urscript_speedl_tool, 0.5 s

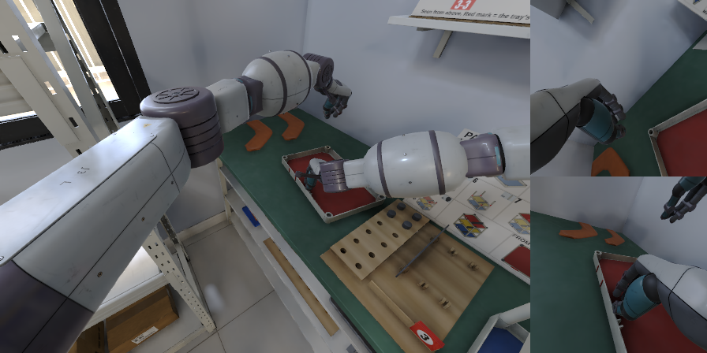R 172 566 585, -14 97 22, 22 -19 96, 11, tips 21 43 153, 30 73 154, 6 74 155. L 265 362 782, 3 93 37, -86 21 -46, 10, tips 21 -42 153, 34 -73 155, 9 -73 155. Base. Head -1 42. Camera 593, 0 67 74, 100 0 0

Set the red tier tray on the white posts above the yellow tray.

speedl(in_tool([0.055, -0.036, -0.049, 0.00, 0.00, 0.00]), a=5) # right
rq_move(229) # right
set_thumb([0.002, 0.000, -0.001]) # right
set_index([0.000, 0.000, 0.000]) # right
set_middle([0.000, 0.000, 0.000]) # right
speedl(in_tool([0.000, 0.000, 0.000, 0.00, 0.00, 0.00]), a=5) # left
rq_move(234) # left
set_thumb([0.000, 0.000, 0.000]) # left
set_index([0.000, 0.000, 0.000]) # left
set_middle([0.000, 0.000, 0.000]) # left
set_base([0.000, 0.000, 0.000])
set_head([0.00, 0.00])
